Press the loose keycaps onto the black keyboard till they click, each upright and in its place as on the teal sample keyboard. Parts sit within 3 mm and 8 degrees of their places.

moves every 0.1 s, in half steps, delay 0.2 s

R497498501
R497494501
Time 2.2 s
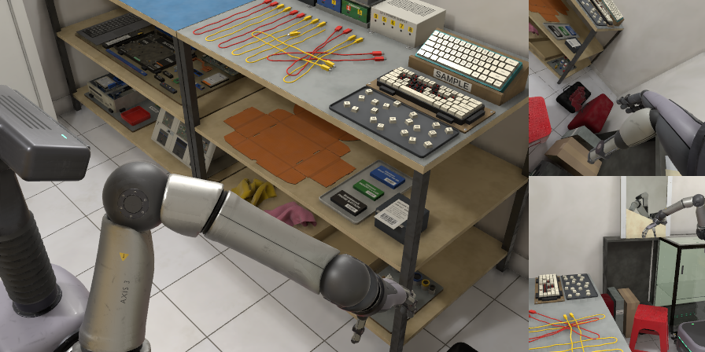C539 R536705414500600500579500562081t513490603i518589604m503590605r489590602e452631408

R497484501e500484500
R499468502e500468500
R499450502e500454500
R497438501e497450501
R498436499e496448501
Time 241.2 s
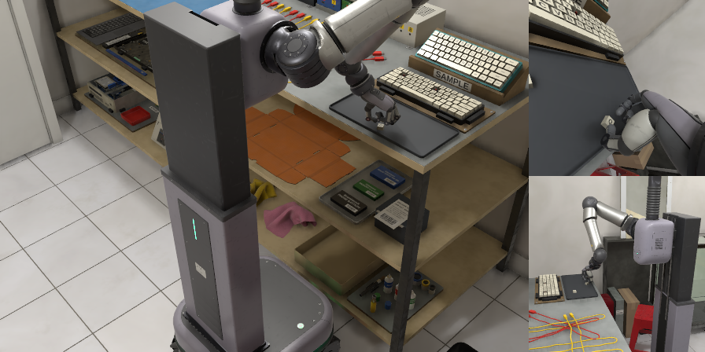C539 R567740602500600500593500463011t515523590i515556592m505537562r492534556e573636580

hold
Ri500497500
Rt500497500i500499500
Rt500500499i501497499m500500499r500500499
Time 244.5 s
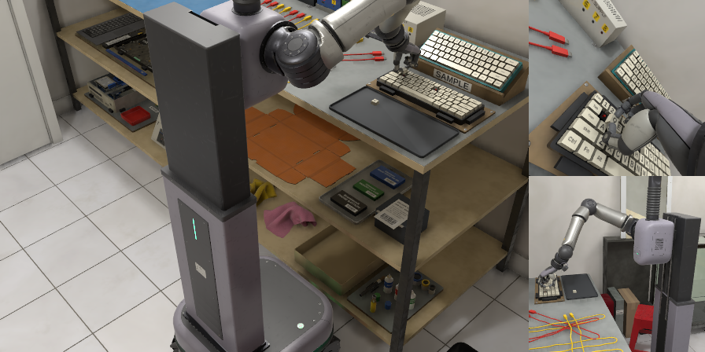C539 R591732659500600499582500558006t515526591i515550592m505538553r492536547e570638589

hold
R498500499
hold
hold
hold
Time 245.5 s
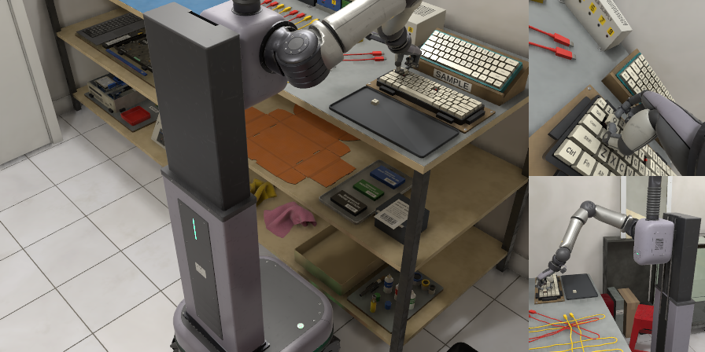C539 R592735661500600500579500561006t515526591i515550592m505538553r492536547e570640590

Rt500505498i501495498
Rt500502499i500498499
Rt500499500i500501500
R498500499t500498500i500502500
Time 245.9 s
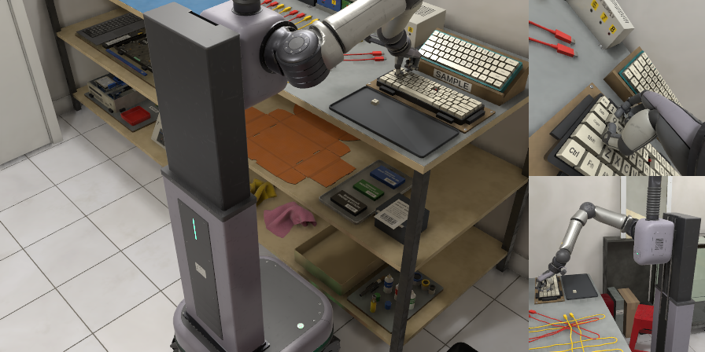C539 R592736661500600500579500561006t515526591i515550592m505538553r492536547e571642591

Rt500497500i500503500
hold
Rt500499500
Rt500501500i499502500
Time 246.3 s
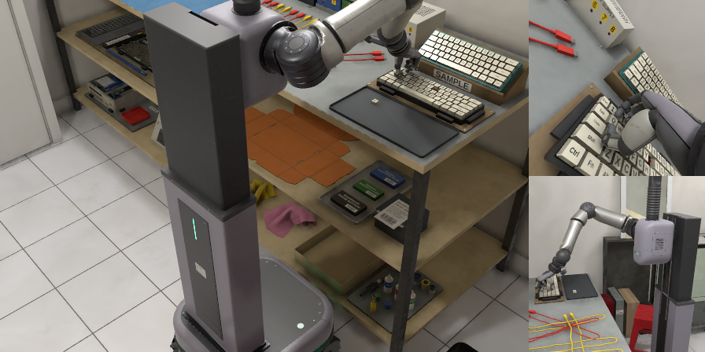C539 R592736661500600500579500561009t515524590i515552592m505538553r492536547e571642591

Rt500501500
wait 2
R498492499i499501501e505500493
R497486497t500504500i500497501m500499510r500498508
R497486497t500505500i501495500
R496490499i501494500r500499507
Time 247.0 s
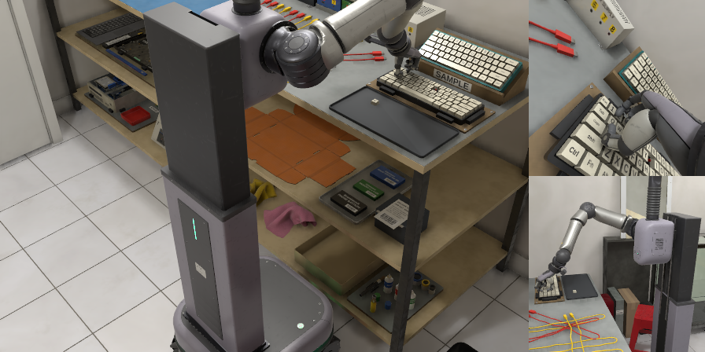C539 R592736661500600500579500561009t515524590i514554592m505538553r492536547e571642590

hold
Ri500497500
Rt500501500
hold
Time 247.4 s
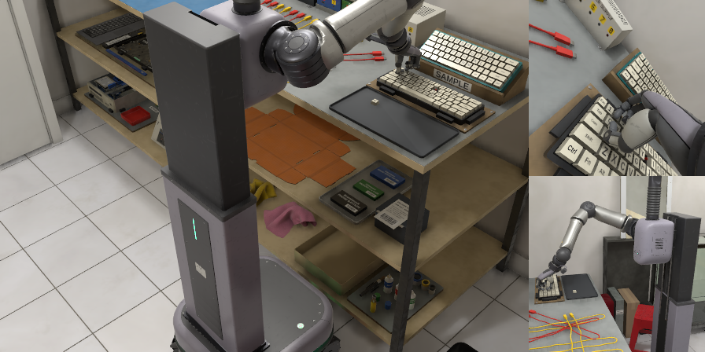C539 R592735660500600500579500561001t515529590i515548592m505537562r492534555e571641589

Rt500500499i500498499m500500499r500500499
Rt500502500i500500499m499500500r500500501
Rt500501499i500499499m500500499r500500499
Rm500500499r500500499
R498500499i500499500m500500498r500500498
R498502499m500500498r500500498
Rt500501501i500501501m500500501r500500501
Rr500500502
R497502501
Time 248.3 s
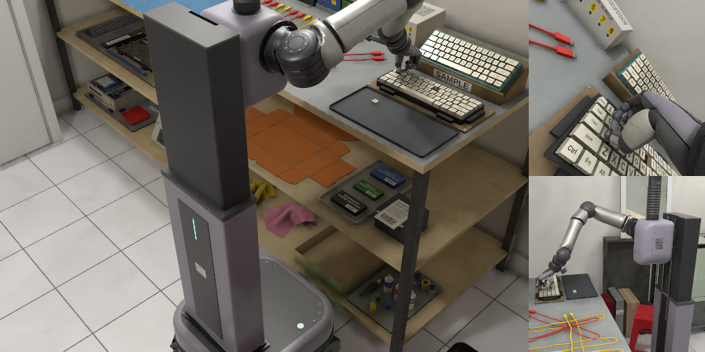C539 R592735660500600500579500561000t515531589i516546591m505537560r492534554e571641589

Rm500500501
R497508501
R498512499
R498520499
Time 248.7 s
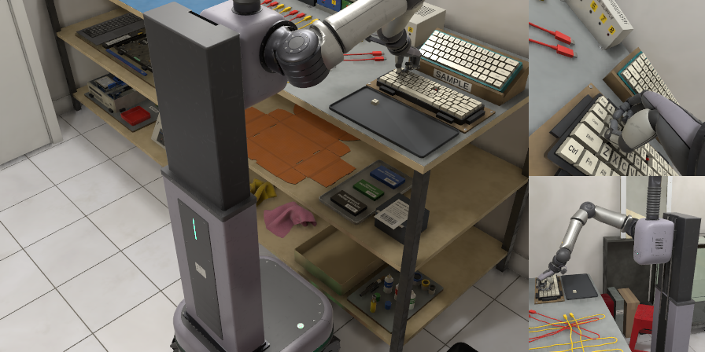C539 R592735661500600500579500561000t515531590i516547592m505537562r492534555e571641590

R496524499
R496530499
R497534497
R497534497t500499501i499500501
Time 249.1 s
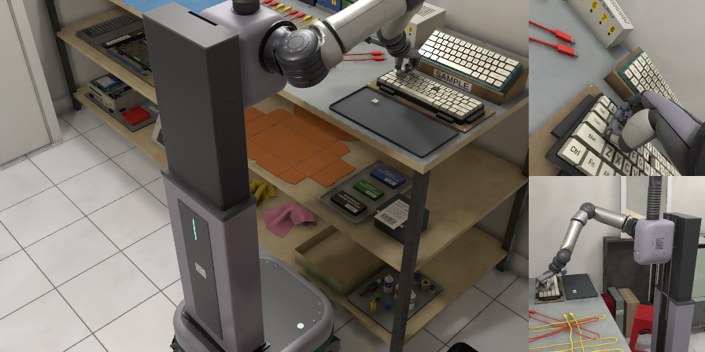C539 R592737661500600501579499561000t515532589i516547591m505536562r492534555e572643590

Rm500500499r500500499
Ri500500502m500500498r500500498
hold
Rm500500498r500500498
